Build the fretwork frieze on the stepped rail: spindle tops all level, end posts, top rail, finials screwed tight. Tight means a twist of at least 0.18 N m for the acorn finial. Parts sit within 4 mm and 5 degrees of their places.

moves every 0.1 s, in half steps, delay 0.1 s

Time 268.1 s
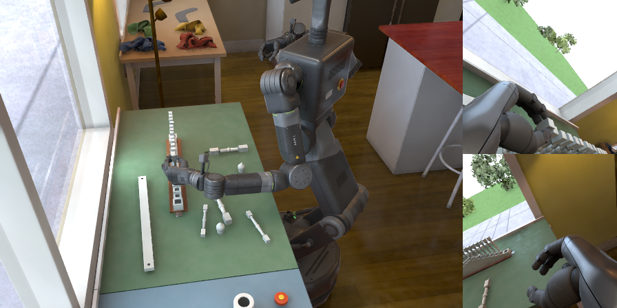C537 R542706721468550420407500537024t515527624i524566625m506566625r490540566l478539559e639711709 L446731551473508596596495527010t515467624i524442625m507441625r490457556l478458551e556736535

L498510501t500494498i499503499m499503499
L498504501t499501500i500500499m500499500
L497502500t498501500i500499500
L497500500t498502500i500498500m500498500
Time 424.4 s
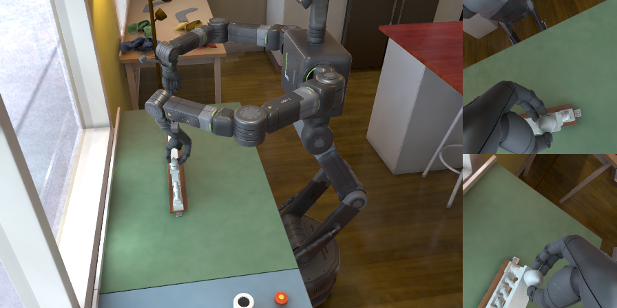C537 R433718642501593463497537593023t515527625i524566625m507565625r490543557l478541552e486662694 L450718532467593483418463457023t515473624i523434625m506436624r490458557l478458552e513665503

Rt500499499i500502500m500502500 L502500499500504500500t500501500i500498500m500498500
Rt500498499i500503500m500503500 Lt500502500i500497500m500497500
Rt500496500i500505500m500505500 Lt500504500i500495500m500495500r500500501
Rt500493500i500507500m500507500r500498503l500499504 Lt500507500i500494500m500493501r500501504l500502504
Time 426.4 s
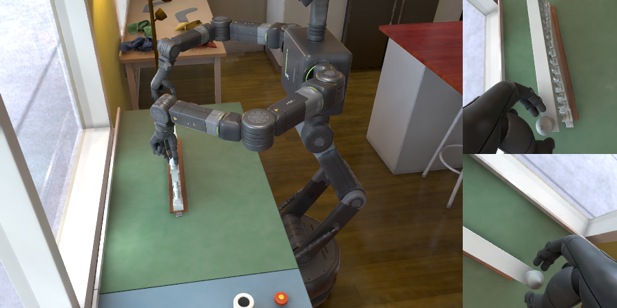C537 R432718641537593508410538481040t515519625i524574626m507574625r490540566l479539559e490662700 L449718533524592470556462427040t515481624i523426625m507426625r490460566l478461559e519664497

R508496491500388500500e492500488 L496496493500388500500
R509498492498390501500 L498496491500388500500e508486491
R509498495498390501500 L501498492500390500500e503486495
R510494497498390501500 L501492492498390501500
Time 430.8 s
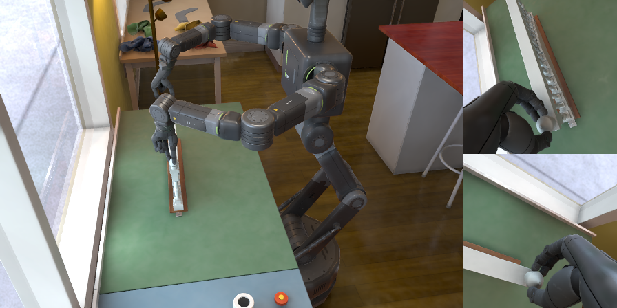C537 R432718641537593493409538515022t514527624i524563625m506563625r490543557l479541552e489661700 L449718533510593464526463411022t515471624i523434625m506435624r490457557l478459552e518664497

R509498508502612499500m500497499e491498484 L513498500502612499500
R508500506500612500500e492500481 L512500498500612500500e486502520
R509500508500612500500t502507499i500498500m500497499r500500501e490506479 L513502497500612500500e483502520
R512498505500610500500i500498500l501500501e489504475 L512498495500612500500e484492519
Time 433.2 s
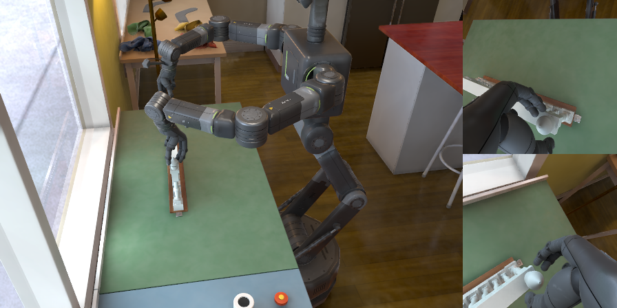C537 R432718642524593471442538572041t515519625i524575625m506575625r490541566l479539559e488661697 L450718533485593466460463416040t515481624i524426625m506426625r490459565l479461559e514665502

R498498491500384500500l500500501e506500513 L493498501498386501500e517498480
R499498490500386500500e505500509 L493496498498386501500
R501498492500384500500e504500507 L493498498500384500500
R502498490500384500500 L495498497500384500500e516492481
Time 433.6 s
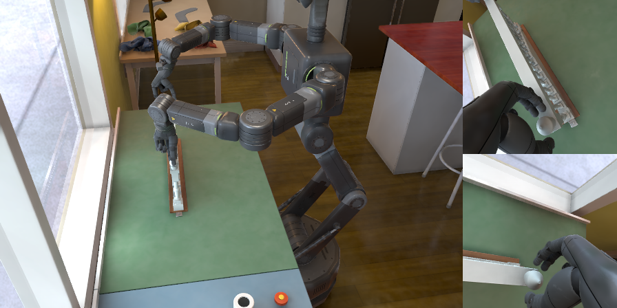C537 R432718641538592494409538514041t515519625i524575625m506575625r490540566l478539560e489661700 L449718533511593464527462411040t515481624i524426625m506426625r490460566l479461560e517665498

R504498492498386501500 L495500494500386500500
R505494490498386501500 L496494493500386500500
R509500492500386500500 L498500491500386500500
R509498492500384500500 L499500493500386500500e506490492
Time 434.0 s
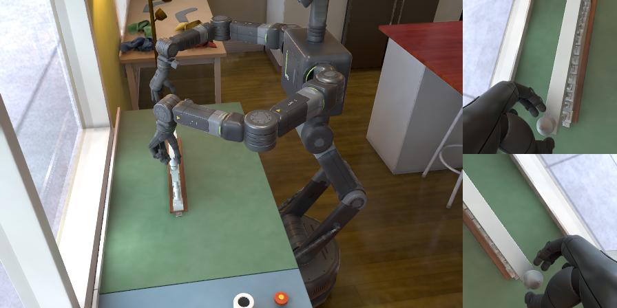C537 R432718640532593521423538449041t515519625i524575625m506575625r490540566l478539560e489662700 L449718532533592481579462453040t515481624i524426625m506426625r490460566l479461560e520663495

R510498497500386500500 L499496493498386501500
R510498497498386501500 L502496493500386500500
R513498500498386501500 L504496492500384500500e497488503
R513498500500386500500 L505498490499384498500e495490507
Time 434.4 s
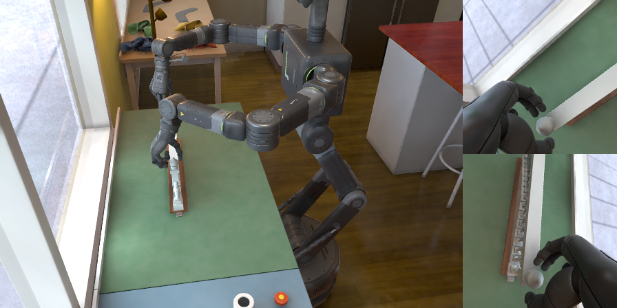C537 R433718640509593536477538410041t515519625i524575625m506575625r490540566l478539560e488665697 L448718532537593508591462518040t515481624i524426625m506426625r490460566l479461560e522662493

R511498504500386500500 L506498492499386498500e488490510
R510498502500384500500e488500471 L508498494500386500500
R511502507500384500500e488504473 L509502495500386500500
R510492505498386501500e489492475 L512492498498386501500
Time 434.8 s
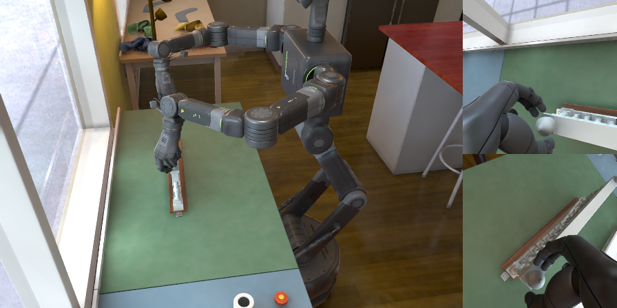C537 R433719640483593533544537418041t515519625i524575625m506575625r490540566l478539560e486666693 L449719531523592531555462574040t515481624i524426625m506426625r490460566l479461560e521660494

R509496508500386500500t500506500i500496500m500495500e492496478 L512498498499384498500t500496500i500504500m500504500
R508498509500384500500t500511500i500490500m500490500e492494481 L513498500499384498500t500490500i500509500m500510500
R505498509500392500500t500503500i499499500m500499500 L510498502499392498500t500498500i500501500m500501500
R504498507500412500500t501508498i499496499m500497499r500500498l501500498 L510498502499412498500t501494499i500502500m500502499r500500498l500500498
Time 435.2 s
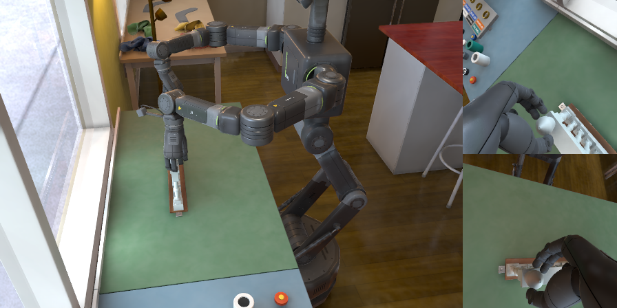C537 R434718641465593513587538469028t515526625i524568625m506568626r490540566l478539560e485664689 L450718531497593538490462592028t515475624i524432625m506432625r490460566l479461560e518660497

R502496506500438500500t500504500i500496500m500495500r499500500l501500500 L507498502500438500500t500498500i500503500m500504500r500499500l501500500
R503498503500468500500i500496500m500495500r500500501 L504498502500468500500m500504500r500500501l500500501
Rt500497500i500496500m500501500r500500501l500500501 L503498500t500503500i500505500m500504500
Rt500504499i500501500m500499499 Lt501498500i499500500m500500499
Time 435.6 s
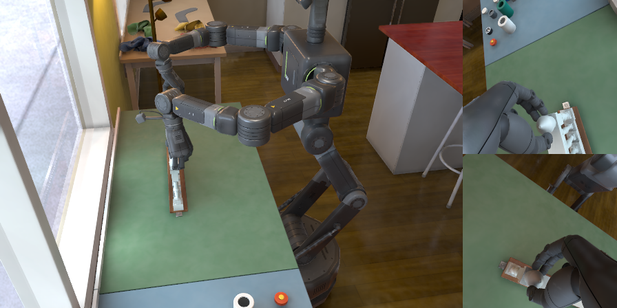C537 R434718641463593499593537502024t516527625i524566625m506566626r490540566l479539560e484664689 L450718531484593534458463583025t515474624i524433625m506434625r490460566l479461560e516662499

Rt500509497i500499499m500496498r500500497l500500498 Lt501492498i499501499m500501499r500500497l501500498
Rt500506499i500501500m500498500 Lt501493499i500499500
R502498499500516500500i500499500m500497500r500500497l501500497 L500498500500516500500i500502500m500501500r500500497l501500497
R500498497500538500500i500498500m500497499r500500497 L499498498500538500500r500500497l500500497
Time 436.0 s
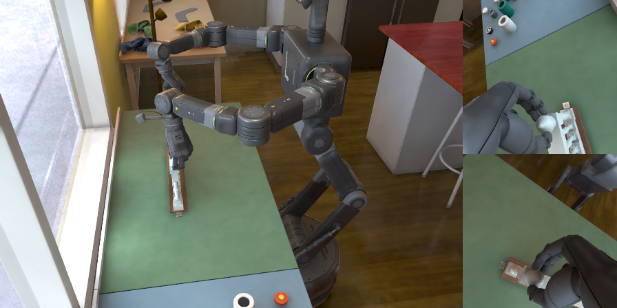C537 R434718641463593499593537501023t516529624i524567625m506567625r490540564l479539558e484664689 L450718531484593534458463583024t515472624i524432625m506434624r490460564l479461558e516662500

R500500494500570500500t500505499r500500497l500500498 L496500498501570502500i500504499m500502500r500500497
R499500493500596500500t500506499m500496499l500501498e504506505 L494500500501594502500l500500498e511492483
R498500491500610500500r500501498 L493500501501610502500t499495499r500499498l500499498
R496500493500614500500t501507498l500501498 L493498504500616500500t499494499m500502500
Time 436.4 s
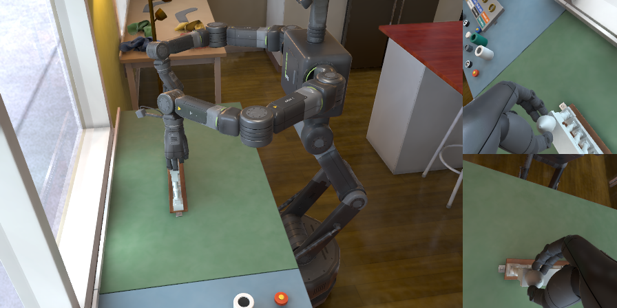C537 R434718641467593516584537459023t515528624i524565625m506566625r490540561l479540555e485665689 L449718531501593538500462593023t516472624i524434625m506435625r490460561l479461555e518662498

R495500494500616500500i499498500r500501498e508502519 L493500504500618500500r500499498e514496483
R495500497500616500500t502508498e508496522 L492498506500616500500t500493498m500502499l500499499e510496487
R492500496500618500500i499498499r500501498l500501499 L494498508501616502500r499499498l500499498e509498489
R492500499501616502500l500501498 L496500508501616502500t500492498i499504499m500503499e508506491
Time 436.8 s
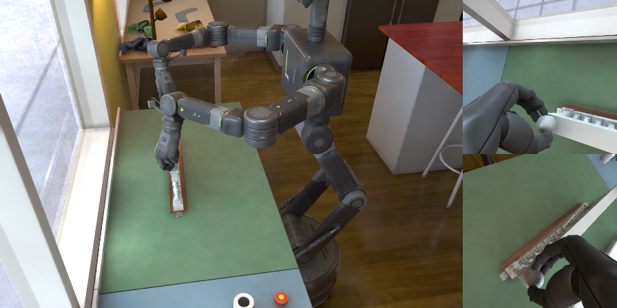C537 R433718640487593535534537414022t515528624i524565625m506565625r490541559l479540553e486665692 L449718531527592527563462568023t515472624i524434625m506435625r490459558l478459553e520660495

R491500502501616502500 L498500510501616502500r500499499e509510492
R493500504501616502500 L499500511501616502500r500499499e505510496
R492498506500616500500 L502498512500616500500e497506503
R494500505500616500500t502508498r499501499 L505500512500616500500
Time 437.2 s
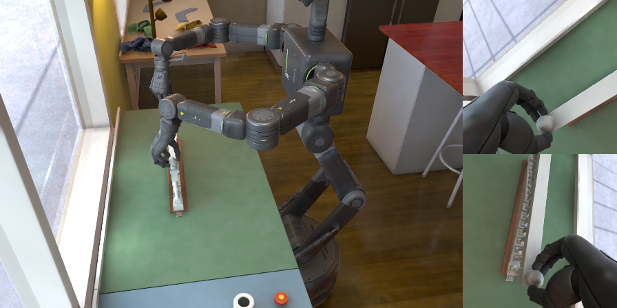C537 R432718640514592535466538414022t515529624i523565625m506565625r490542557l478541552e488663697 L448718532538592503592462507022t515472624i523434625m506436625r490458557l478459552e522661494

R495498510500616500500 L508498512500616500500
R495500510500616500500 L506498510503616500500
R498500510501616502500e504488507 L509500511503618500500
R501500510501618502500e501486502 L511500507500618500500t498492498e486506517
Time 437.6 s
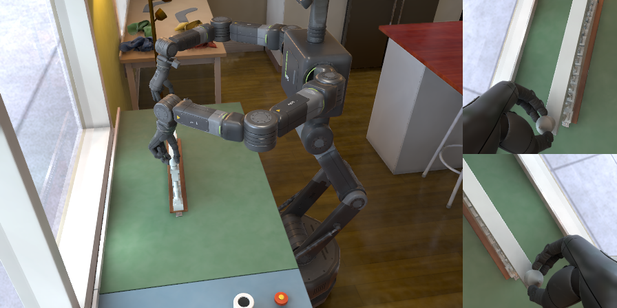C537 R432718641534592516417538459022t514529624i523565625m506565625r490543557l478541552e489663700 L448718533530593477572462442022t517472624i523434625m506436625r490458557l478459552e520663495

R502500509501616502500e499490496 L512500505500616500500
R503500510500616500500t505508499e496494493 L513500502500616500500t496492498i500501500e478502524
R505500509500618500500e493496485 L511500501502618499500e482508523
R506502508502618499500t506508499i500497500e490500482 L513502500500618500500e478512524
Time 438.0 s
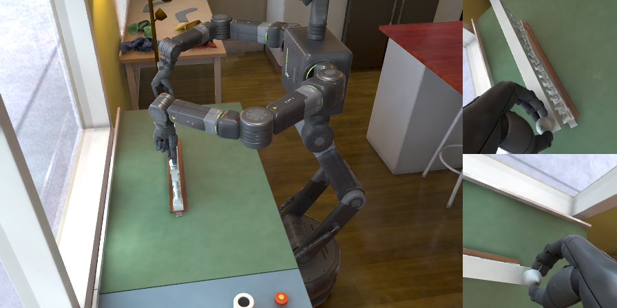C537 R431718642536593489411537527020t513529624i523565625m506564625r490543557l478541552e489661700 L449718533506593463514462408021t516472624i523436625m506436625r490458557l478459552e517663498

R508498504502616499500t506508498e489500478 L512498498500616500500i500502500e484502521
R508502504502616499500m500499499e488502476 L509502495500616500500e486502520
R510502502500616500500t506507498i499496499e489504475 L508500494502616499500e486496517
R510502502500616500500 L506500495502618499500
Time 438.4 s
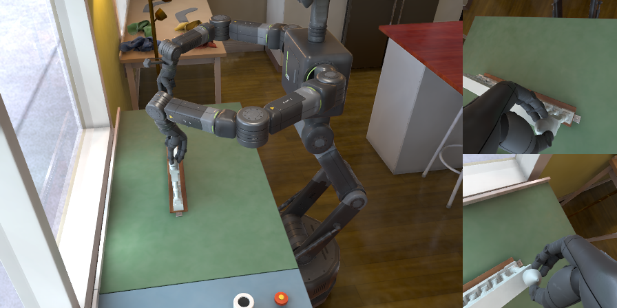C537 R432718642519593468453537580020t513530624i524566625m506563624r490543557l478541552e488661697 L450718533479593469449463423020t518471624i523437625m506436625r490458557l478459552e515665502

R510500502500600497500 L505500496500602500500t493494499
R508500501500578497500t506506499i499497499 L503502500500578500500t494495499
R507500502500552497500t502502500i500499500 L501502502500552500500t497498500m500501500
R504502502500530500500t500499500i500501500m500501500 L502502506499530498500t499501500m500499500
